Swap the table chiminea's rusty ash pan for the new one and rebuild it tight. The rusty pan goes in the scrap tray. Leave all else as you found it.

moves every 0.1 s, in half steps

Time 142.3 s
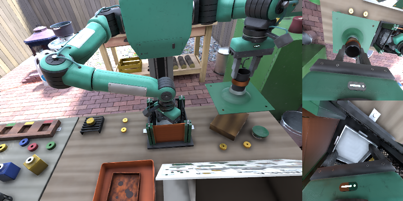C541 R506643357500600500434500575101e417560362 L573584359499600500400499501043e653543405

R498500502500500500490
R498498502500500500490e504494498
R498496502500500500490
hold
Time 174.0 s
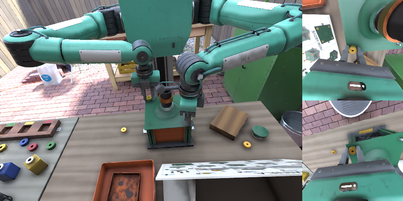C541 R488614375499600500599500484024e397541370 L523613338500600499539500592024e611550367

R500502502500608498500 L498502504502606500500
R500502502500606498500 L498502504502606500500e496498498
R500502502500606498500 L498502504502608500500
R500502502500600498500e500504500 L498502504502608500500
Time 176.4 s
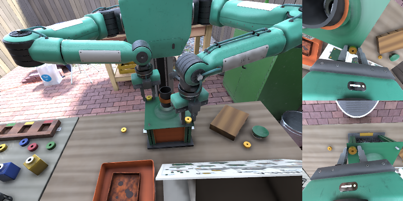C541 R488614375500600500597500525032e397541370 L523613338500600500593500537032e611550367

R500500502498392500500e500496500 L500498502500392498500e496500498
R500500502498392500500 L500498502500392498500
R498498502500392500500 L500498502500392500500
R500498502500392500500e500498500 L500500502500392500500e500502498
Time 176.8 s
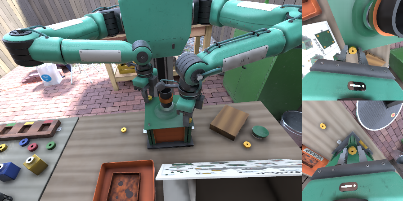C541 R488614375500600500548500588032e397540370 L523613338500600500536500593032e611551367

R500498502500392500500 L500500502500392498500
R500500504500390500500 L500498502500392498500
R500500502500392500500e502498500 L500498502498392500500
R500498502500392500500 L500498502498390500500e500502500
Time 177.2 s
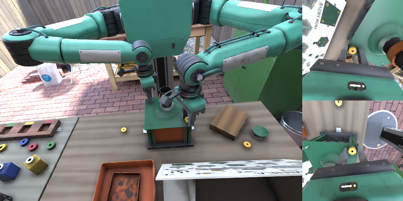C541 R488614375500600500468500595032e397539370 L523613338500600500456500590032e611551367

R500498502500392500500 L502500504500392500500
R500498502500392500500 L500498502500392500500e496500498
R500500502500392500500e500500500 L500500502500392500500
R500498502500390500500 L500498502500392500500
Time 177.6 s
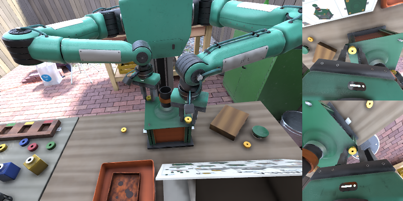C541 R488614375500600501409500541032e397539370 L523613338500600500404500529032e611551367

R500498502498392500500 L500496502500392500500
R500500502500394500500e502500500 L500500502500392500500
R500498502500392500500 L500498502500392498500
R500498502500392500500 L500498502500392498500e496500498
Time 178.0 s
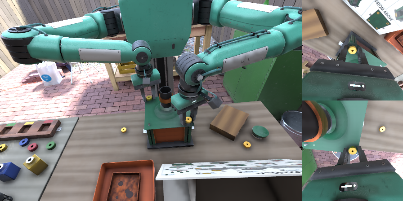C541 R488614375500600500408500461032e397538370 L523613338500600500414500450032e611552367

R500498502500390500500e500496500 L500498502498392500500
R500498502498392500500 L500498502498394500500
R500498502498392500500 L500498502500392500500
R500500502500400500500 L500500502500398500500
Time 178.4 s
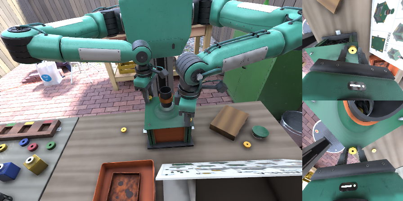C541 R488614375500600500466500406032e397538370 L523613338500600500478500402032e611552367

R500500502500438500500e500496500 L500498502500438500500
R500500502500478500500 L500498502500478500500
hold
hold
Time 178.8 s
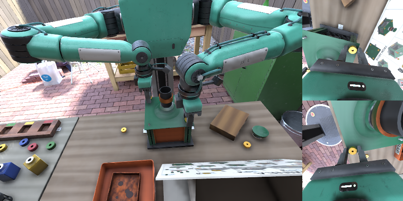C541 R488614375500600500494500400032e397537370 L523613338500600500506500400032e611553367

R500498502500516500468 L500498502498516500467
R500498500500536500500 L500498502498538500500
R500498500500566500500 L500498502500568500500e496492498
R500498502500594502500 L500498502500594500500
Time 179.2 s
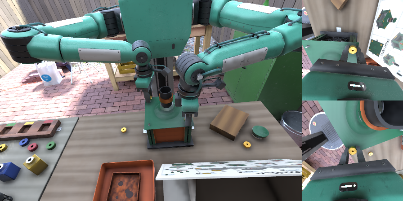C541 R488614375500600500466501406024e397538370 L523613338500600500477500403025e611552367

R500498502500606502500 L500498502500604500500
R500498502500608500500e500500500 L500498502500608500500e498498500
R500498502500608500500 L500498502500608500500
R500498502500608500500 L500498502502608500500
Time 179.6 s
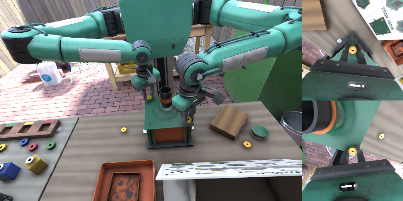C541 R488614375500600500413500451024e397538370 L523613338500600500419500441024e612552367

R500498502500608500500 L500498500502608500500e496496498
R500498502500608500500e500500500 L500498500500608500500
R500498502500610500500 L500498500500608500500
R500498502500608500500 L498498500500608500500
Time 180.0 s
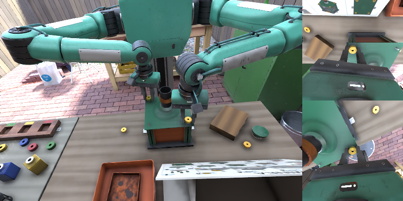C541 R488614375500600500408500540024e397539370 L523613338500600500404500528024e611551367

R500498502500608500500 L498500500500610502500
R500498502500608500500e500500500 L498500500500608502500e498498500
R500498502500608500500 L498500502500608500500
R500498502500608500500 L498500502502608500500
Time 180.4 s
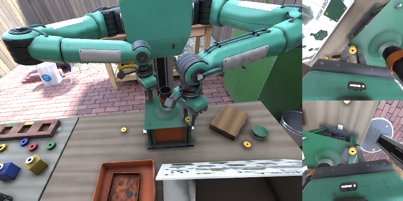C541 R488614375500600500467500594024e397539370 L523613338500600500456501590024e611551367

R500498502500608500500e500504500 L498500502502608502500e494500500
R500498502500608500500 L496500502502608502500
R500500502500610500500 L496500502502608500500
R500500502500608500500e498502500 L496500502502608500500e496502500
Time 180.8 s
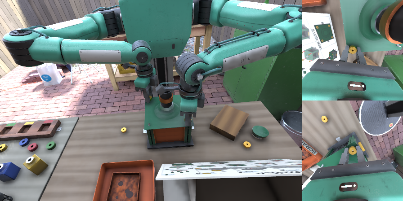C541 R488614375500600500547500588024e397541370 L523613338500600499536500593024e611551367

R500500502500608500500 L498500504502608500500
R500500500500610500500 L498500504502610500500e494496498
R500500500500608498500 L498500504502610500500
R500500500500608498500 L498500504502608500500
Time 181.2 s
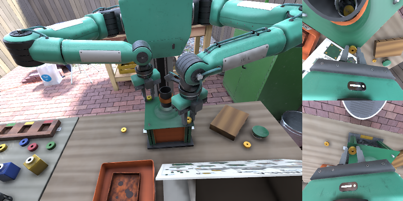C541 R488614375500600500597500526024e397541370 L523613338500600499593500537024e611550367

R500500500500608500500e496502500 L498500504502608500500
R500500502500608500500 L498500504502608500500
R500500502500608498500 L498500504502608500500e494498498
R500500500500608498500 L500500504502608500500
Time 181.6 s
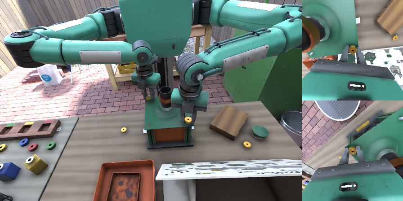C541 R488614375500600500585500447024e397542370 L523613338500600499590500457024e611550367

R500500500500608500500 L500500504502608500500
R500500500500602500500e498504500 L500500504502600498500e496500496
R500500502500564500500 L500500504502564500500
R500500502498522500500
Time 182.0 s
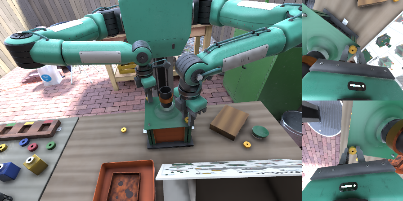C541 R488614375500600500532500405024e397542370 L523613338500600500544500410024e611549367

L500500504500504500500
hold
hold
R500500500500484500510 L500500504500484500510
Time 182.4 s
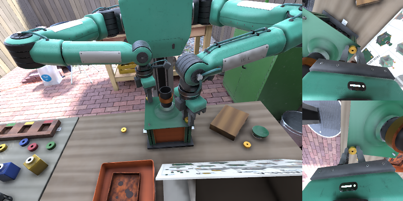C541 R488614375500600500531500405024e397542370 L523613338500600500542500409024e611549367

R500500500500464500508 L500500504500462500508
R500498502500432500500 L500500502500432500500e496500498
R500498504498406500500 L500496500500406500500
R500498502498394498500e500494502 L500496502500394500500
